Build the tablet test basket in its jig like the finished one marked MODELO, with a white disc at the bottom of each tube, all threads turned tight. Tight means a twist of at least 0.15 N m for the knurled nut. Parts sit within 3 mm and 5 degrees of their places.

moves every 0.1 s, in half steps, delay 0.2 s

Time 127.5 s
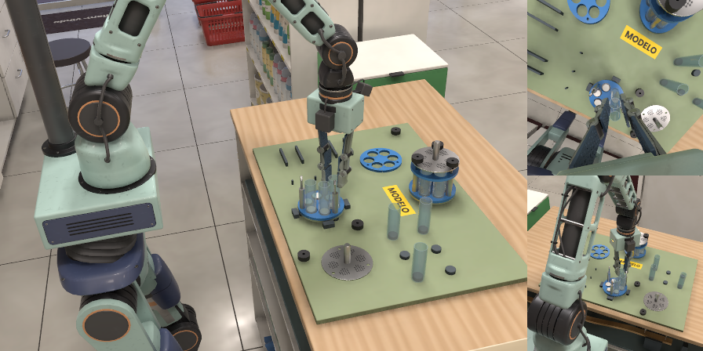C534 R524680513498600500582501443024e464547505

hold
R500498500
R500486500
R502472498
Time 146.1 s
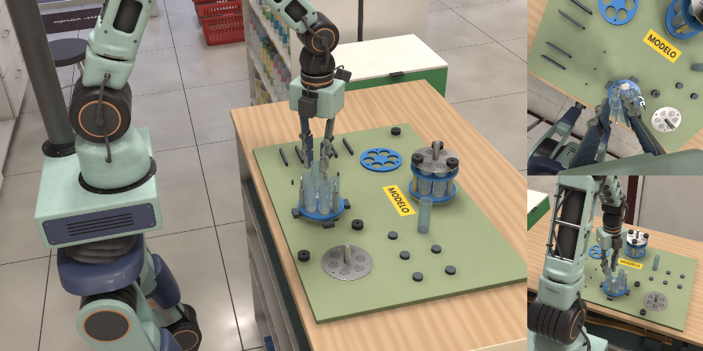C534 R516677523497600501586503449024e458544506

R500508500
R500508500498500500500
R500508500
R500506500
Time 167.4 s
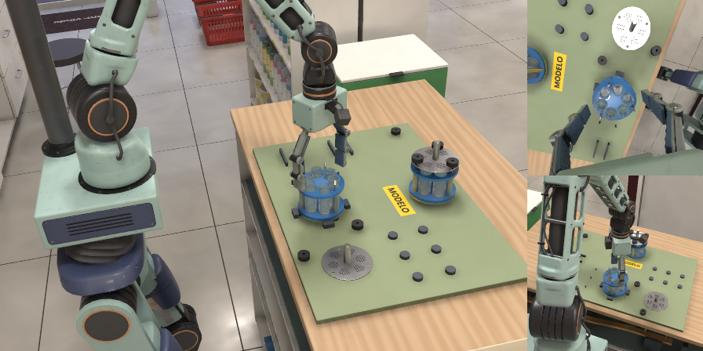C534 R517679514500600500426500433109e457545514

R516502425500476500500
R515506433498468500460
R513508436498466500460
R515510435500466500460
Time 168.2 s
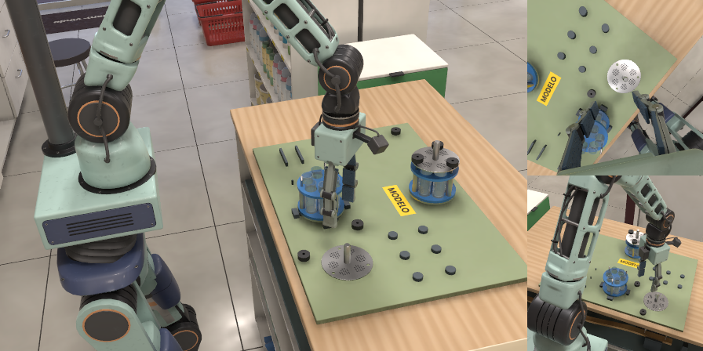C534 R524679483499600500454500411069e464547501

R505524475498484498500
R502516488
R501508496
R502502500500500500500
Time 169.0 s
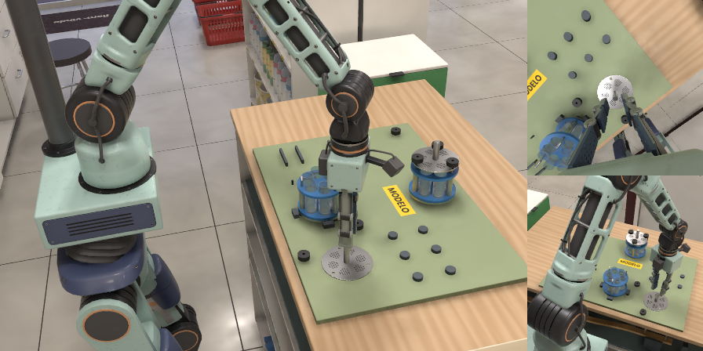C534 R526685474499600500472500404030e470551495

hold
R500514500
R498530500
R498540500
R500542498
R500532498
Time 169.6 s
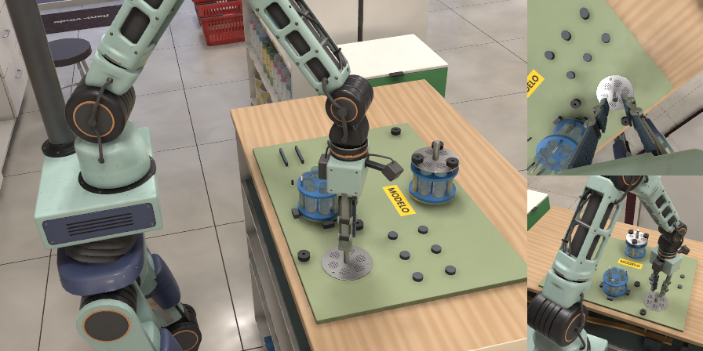C534 R526688474499600500472500404030e472552495

R500522500
R500510502
hold
hold
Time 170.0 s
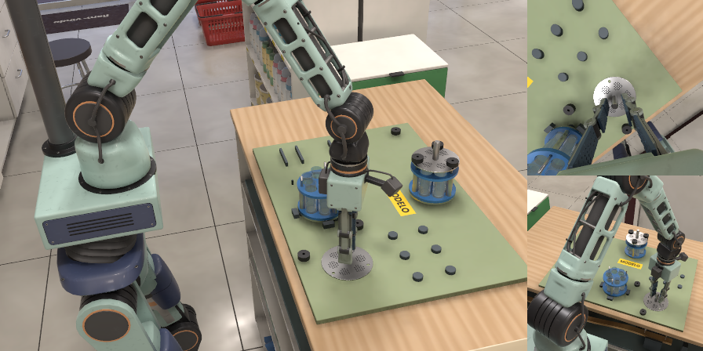C534 R526695473499600500472500404030e476556494

R500500500500500500470
hold
hold
hold
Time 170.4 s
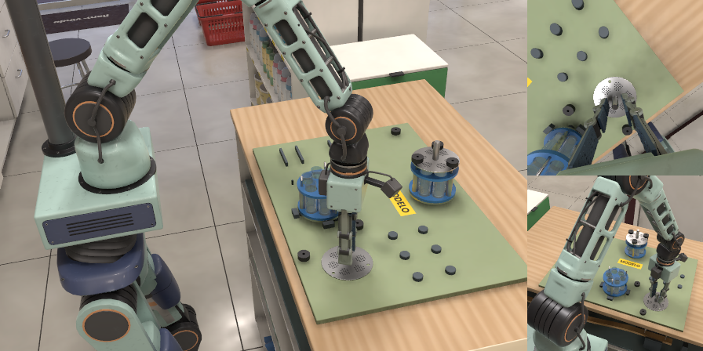C534 R526696473499600500472500404026e476556494

hold
hold
hold
hold
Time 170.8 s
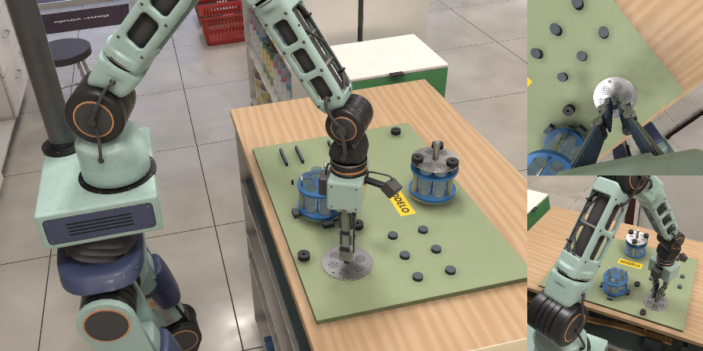C534 R526696473499600500472500404012e476556494

R500496500
R498486500
R499464506500508500500
R498442514500518500500
R492424531500526500500
R489418552500530500500
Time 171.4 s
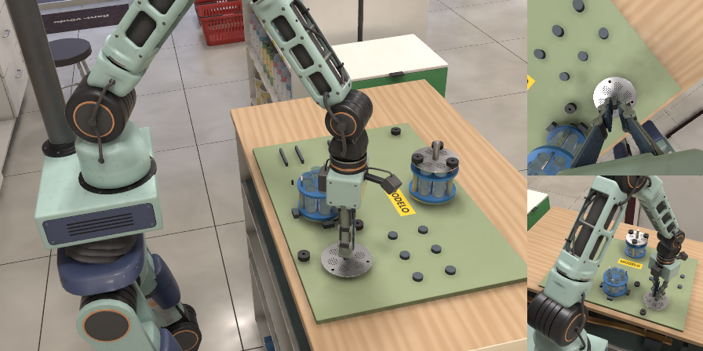C534 R526692474499600500469500405012e474554495

R487422568500532500500
R485432579500532500500
R482442589500534500500
R481454596500534500500
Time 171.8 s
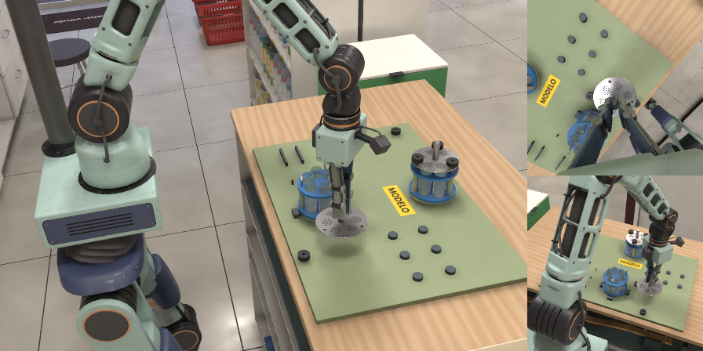C534 R524675484500600500450500414012e462546502

R483474593500530500500
R486492585500526500500
R490510558502520500500
R496520527502510500500
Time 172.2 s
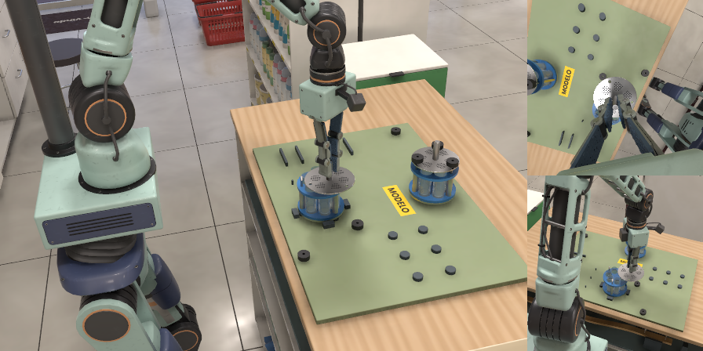C534 R520666504501600499430499428012e451541509

R499516508
hold
hold
hold
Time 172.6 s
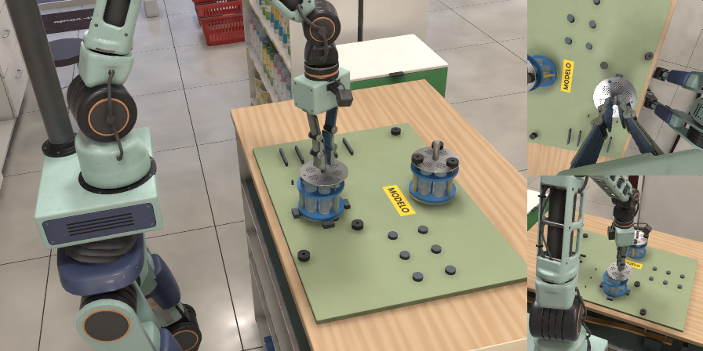C534 R519669512500600499424500435012e451542512

hold
R498500502
R497502507500502502500
R495502509
R495502509502500502500
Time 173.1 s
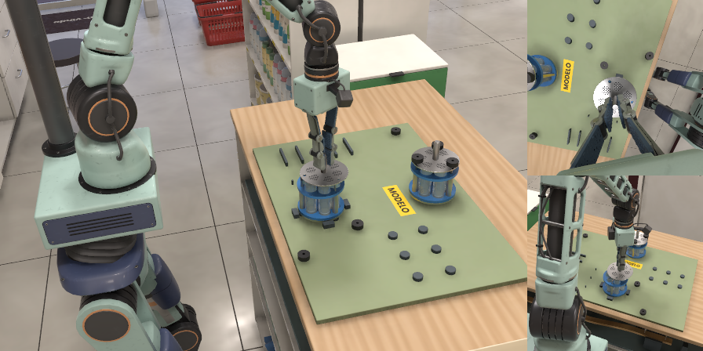C534 R518669512500600499424500435012e451542512

R495502509
R495504509
R497506507500500502500
R499506504
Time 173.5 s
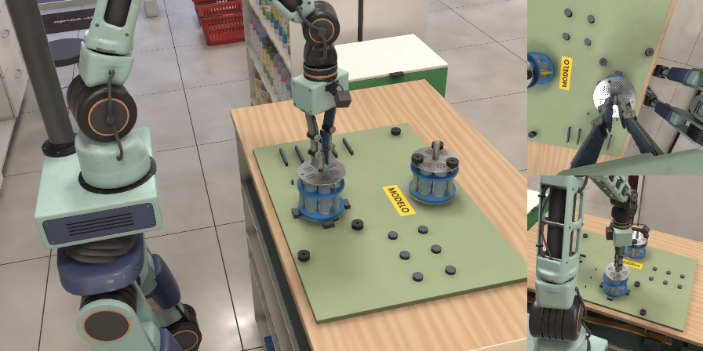C534 R518669514499600500424499436012e451542512

R498508502
R498510500
R500510500
R500510500
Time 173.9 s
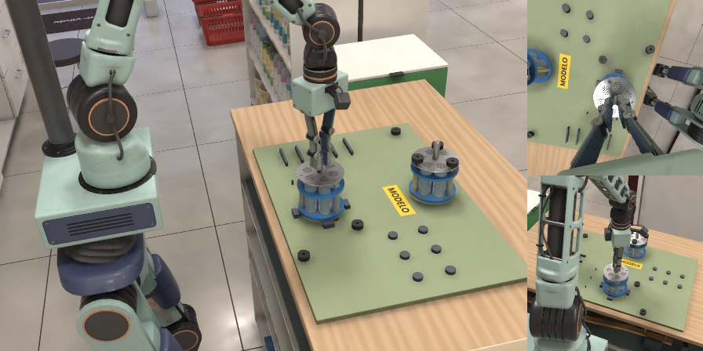C534 R517671516498600500423499436012e453542513

R500506500
hold
hold
R500502500500500500513
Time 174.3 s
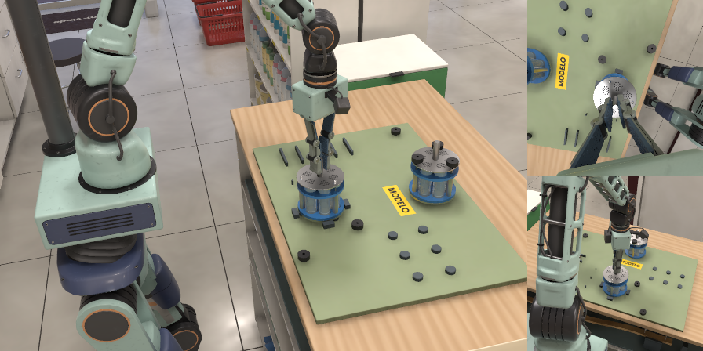C534 R517673516498600500424499436012e454543513

hold
hold
hold
R500494500
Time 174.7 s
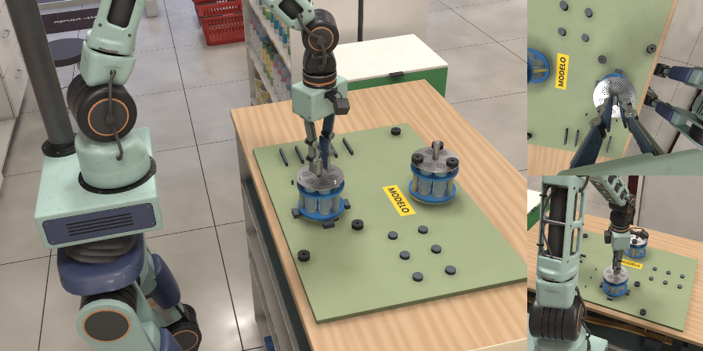C534 R517673515499600500424499436021e454543513

R500484500
R500472500
R500460500
R505460495
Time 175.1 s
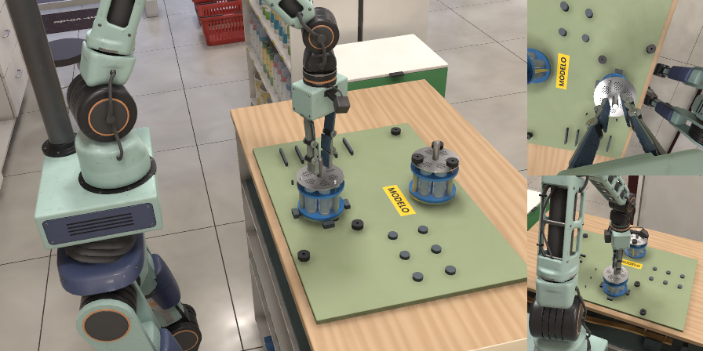C534 R517673515498600500423499436025e453543513

R512470486500502500500
R527494474500504500504
R541516462500504500500e540518511
R548538457500504500508e558528512
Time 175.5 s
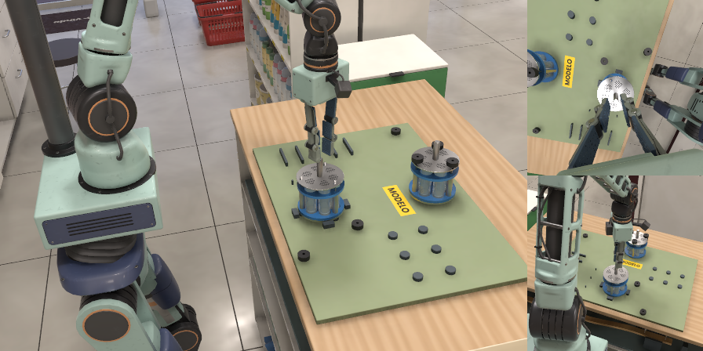C534 R518665515499600501423499436025e449541511

R550556455498504500500
R544568457498504498503
R537578464500506498500
R527576474
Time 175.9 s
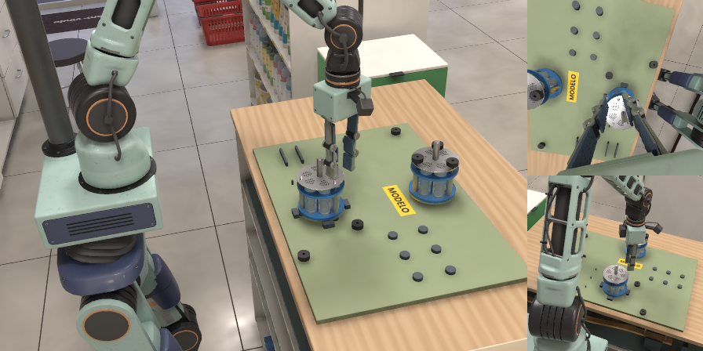C534 R528671505498600500421499438033e461546513

R516568484500504498500
R507552493
R502532500
R500516500500500498503
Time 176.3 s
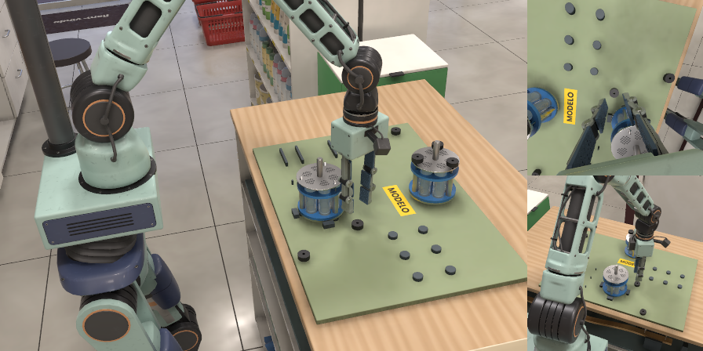C534 R534688499498600500419499441037e474555512

R500508500
hold
hold
hold
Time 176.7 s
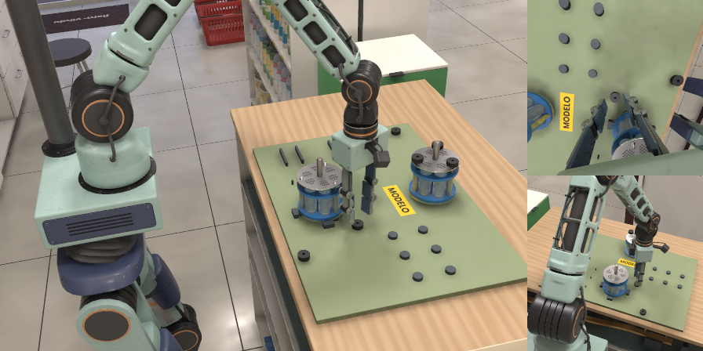C534 R535692499499600500419499442039e477558512

hold
R500514500500496500500
R500526500500492500500
R500528500
R500520500500498500500
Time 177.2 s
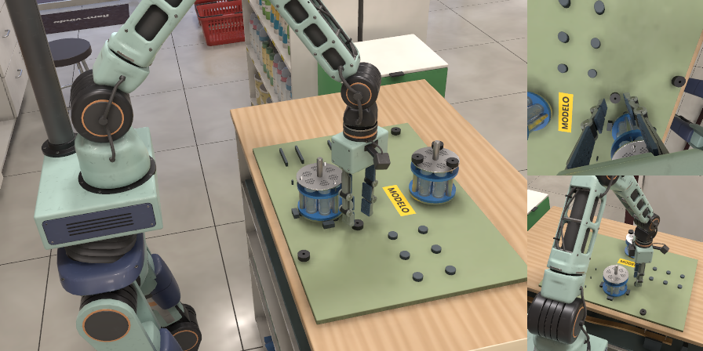C534 R534694499499600500420499440040e478558512

R500512500500498500500
hold
hold
R500500500500500500477
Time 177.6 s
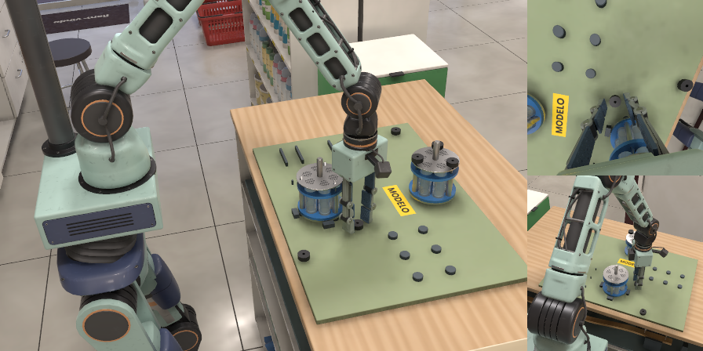C534 R535698499499600500421499438040e480561512

hold
hold
hold
hold
hold
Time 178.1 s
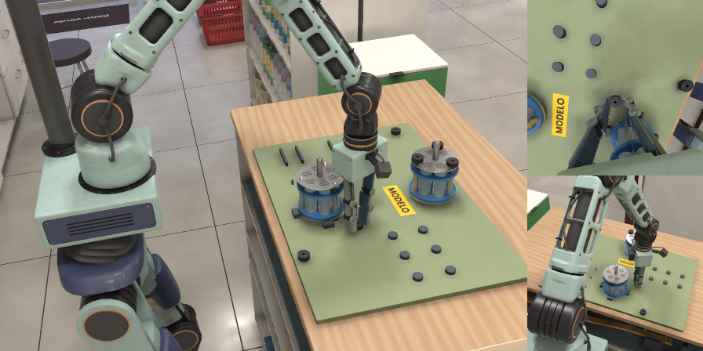C534 R535698499499600500422499438023e480561512

hold
R500500500500500500490
hold
hold
hold
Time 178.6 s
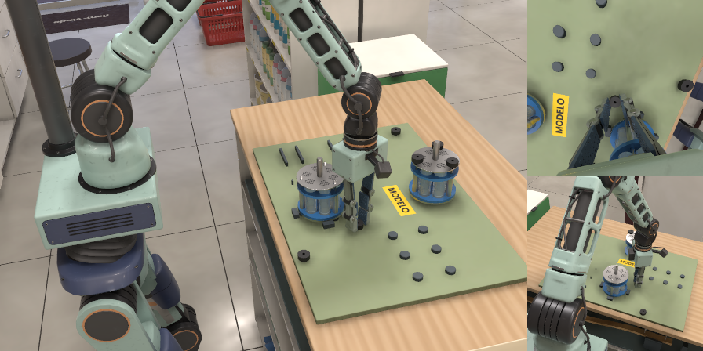C534 R535698499499600500422499438023e480561512

hold
R500496500
R500488500
R498468500
R494446503500498500500
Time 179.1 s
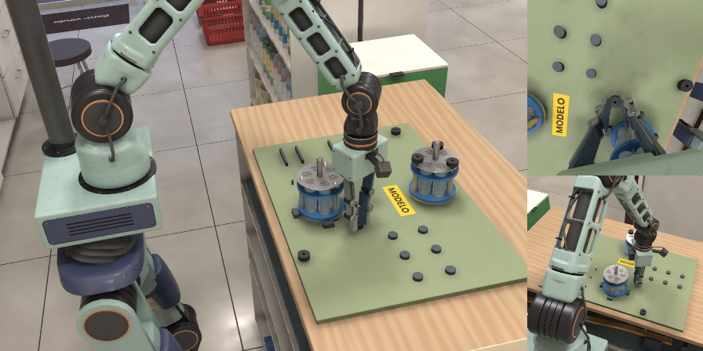C534 R535698499499600500422499438023e480560512

R487420506500494500500
R480406513500494500500
R470410518500496502500
R465428523500496502500
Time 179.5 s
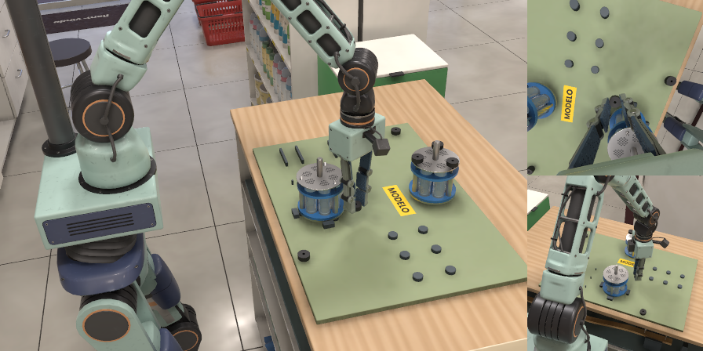C534 R533684500500600500423500436023e473554512

R469460521
R476486514498498502500
R489500508
hold
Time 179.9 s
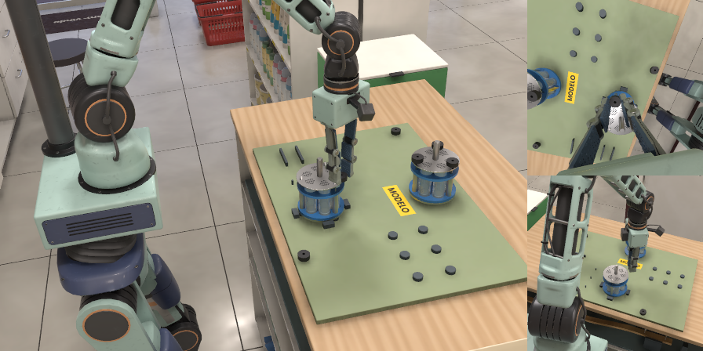C534 R526671505500600500425500434023e459545511

R500502500
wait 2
R500502502
R499502506502500500500
R495502509
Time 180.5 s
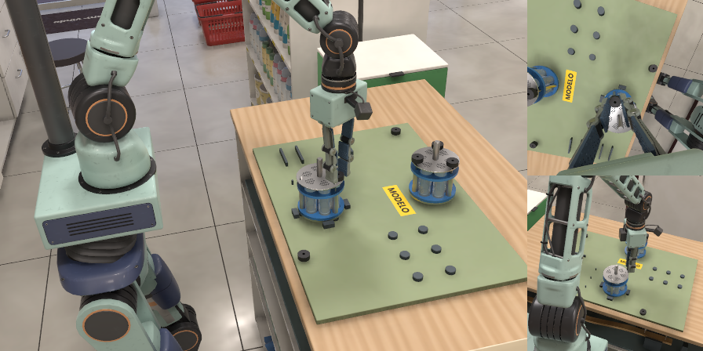C534 R525671505499600500425499434023e458545512

R495502507
R495504509
R497504508
R497506507
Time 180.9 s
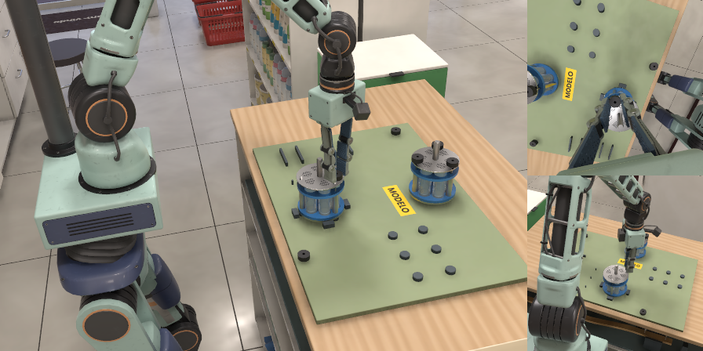C534 R524672506499600500425500434023e458545512

R499508504
R498510502
R500510500
R500510500
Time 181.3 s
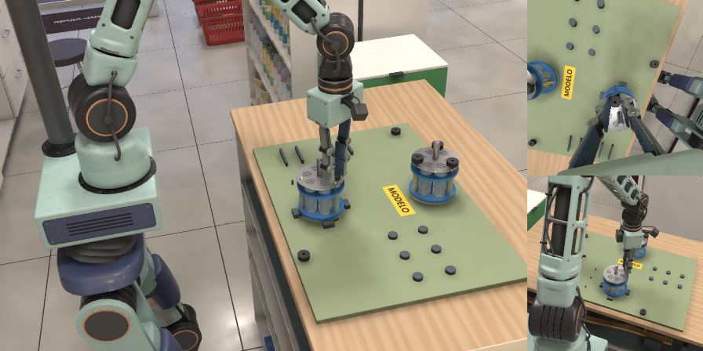C534 R524673508499600500425500434023e458545512

R500508500
R500500500
hold
hold
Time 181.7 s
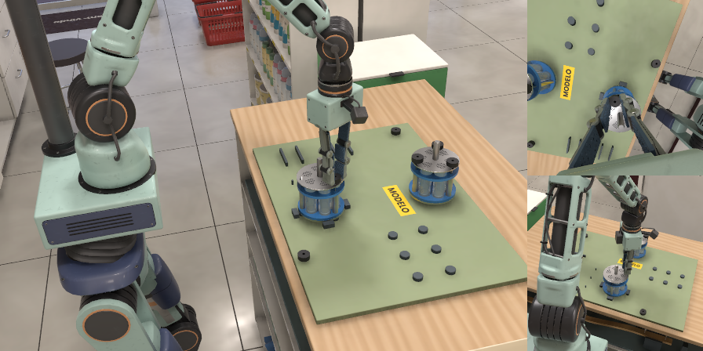C534 R524674508499600500425500434022e459545513

hold
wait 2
R500500500500546500500
R500502500500592500500
R500502500498610500500
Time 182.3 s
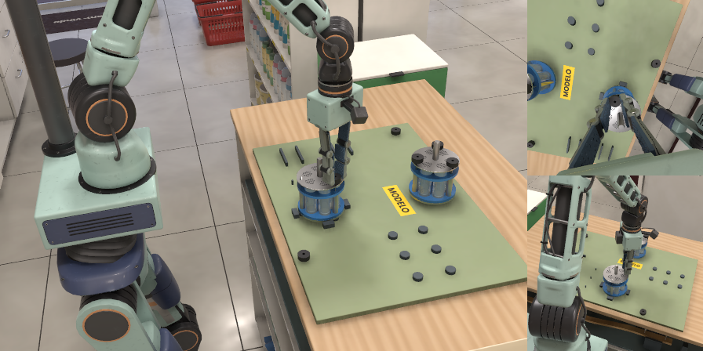C534 R524674508499600500425500434022e459545513

R500502498498592500510
R498502498498518500507
R500500500500434500500
R502498500500398500500
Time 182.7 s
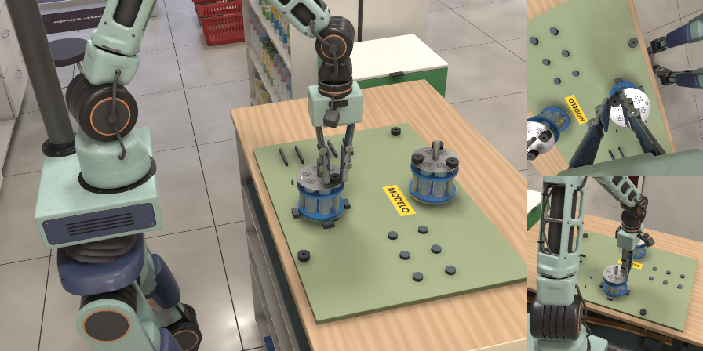C534 R524675508499600500400499499026e459546518

R502500500500388500500
R500500500500388500500
R500500500500390500500
R500500500500392500500
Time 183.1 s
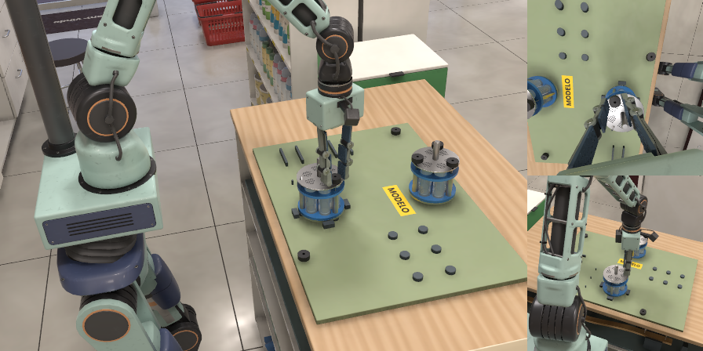C534 R524675508499600500420499440029e459546513

R500500500500398500486
R500498500500436500500
R500500500500486500500
R500500500502544500500
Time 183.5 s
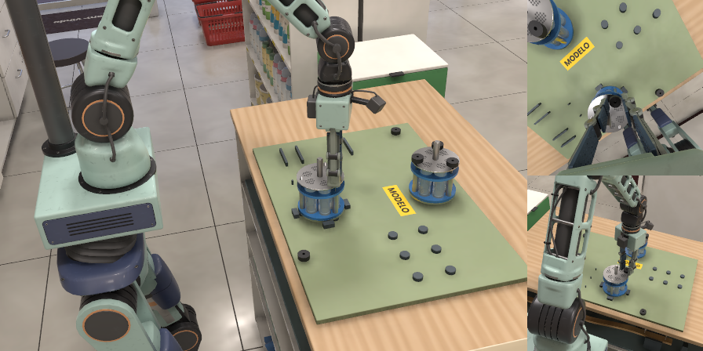C534 R524675508500600499480499402029e459545508

R500500500502588500500
R500500500500606500500
R500500500500610500500
R500500500500610500500
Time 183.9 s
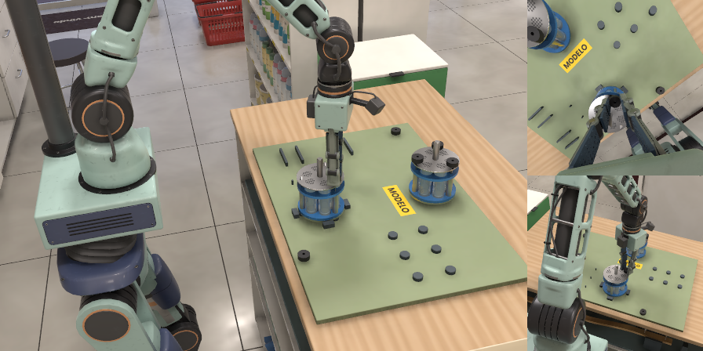C534 R524675508500600500465500406023e459545509

R500500500500608500500
R498500500500610500500
R498500500500596500510
R498500500500518500506
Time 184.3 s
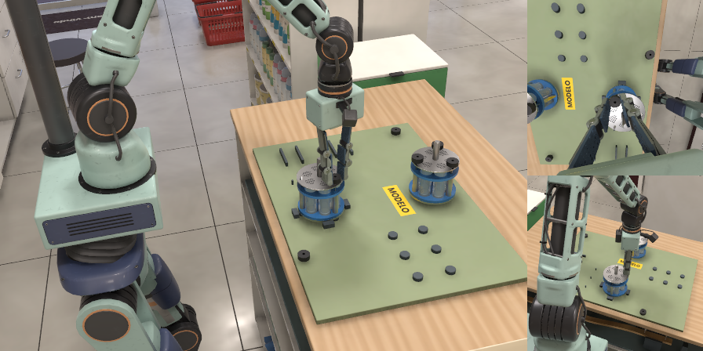C534 R524675508500600500408500462023e459546514

R500500500500434500500
R502500498500396500500
R502500500500390500500
R500500500500390500500
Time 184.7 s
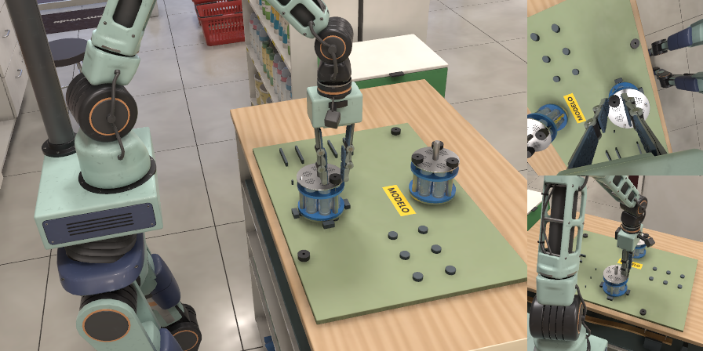C534 R524675508500600500403500477029e459546516

R500498500500390500500
R500498500500390500500
R500500500500396500485
R500500500500438500500
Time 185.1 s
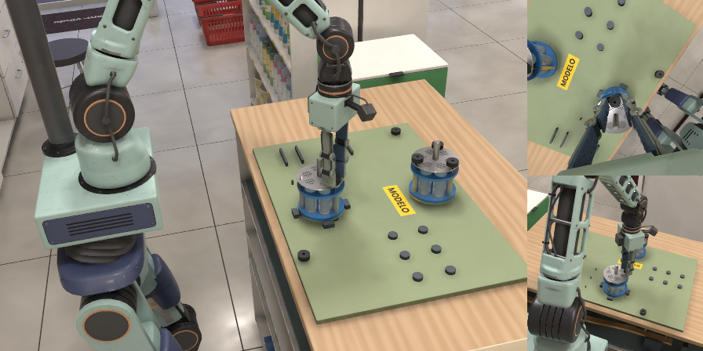C534 R524675508499600500451500413029e459545510

R500500500500488500500
R500500502500544500500
R500500502500588500500
R500500500500608500500
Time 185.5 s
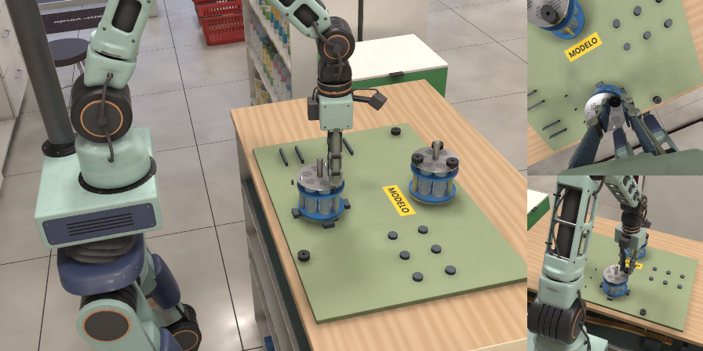C534 R524675508500600500498500400024e459545507

R500500500500610500500
R500500500500610500500e499504533
R500500500500610500500
R498502500500610500500
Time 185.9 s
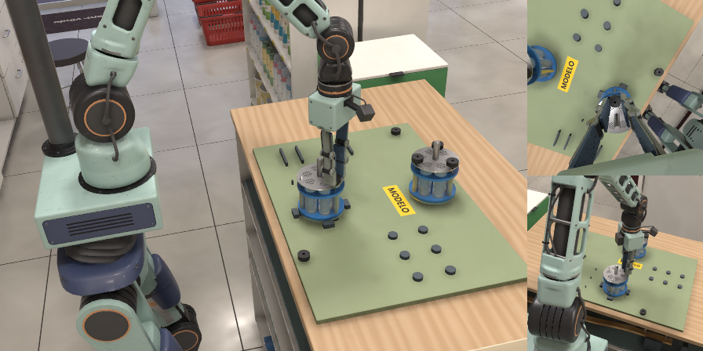C534 R524675508499600500438499421024e459545511

R498500500500594498510
R498500500500516500506
R500500500500434500500
R502500498500398500500
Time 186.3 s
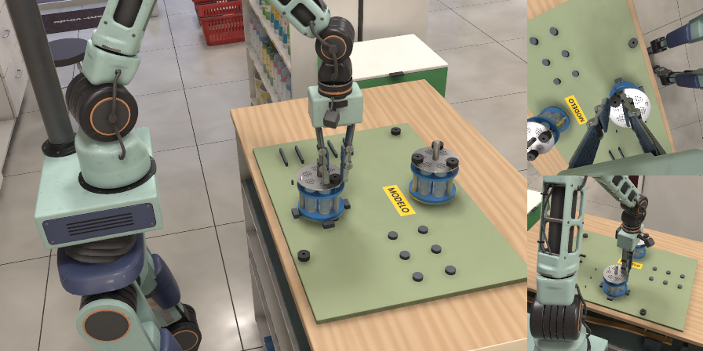C534 R524675508500600500400500499027e459546518

R500500500500390500500
R500500500500390500500
R500500500500388500500
R500500500500390500500
